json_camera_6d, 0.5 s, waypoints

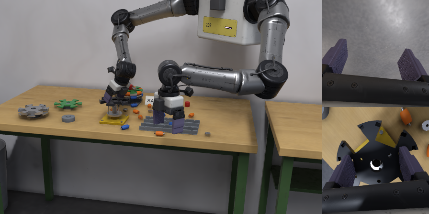R -229 -46 1843, -40 72 56, 64 -22 74, 80. L 23 58 1240, -2 95 31, 57 26 -78, 94. Base. Camera 645, 2 -95 -31
{"right": {"position": [-0.229, -0.046, 1.843], "rotation": [-0.657, -0.656, 0.370, 0.637, -0.223, 0.738], "gripper": 0.080}, "left": {"position": [0.023, 0.058, 1.240], "rotation": [0.819, -0.158, 0.551, 0.573, 0.265, -0.776], "gripper": 0.094}, "base": [0.000, 0.000, 0.000]}

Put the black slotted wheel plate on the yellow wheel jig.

{"right": {"position": [-0.230, -0.038, 1.845], "rotation": [-0.657, -0.657, 0.370, 0.637, -0.223, 0.738], "gripper": 0.060}, "left": {"position": [0.023, 0.057, 1.239], "rotation": [0.819, -0.158, 0.551, 0.573, 0.265, -0.776], "gripper": 0.094}, "base": [0.000, 0.000, 0.000]}
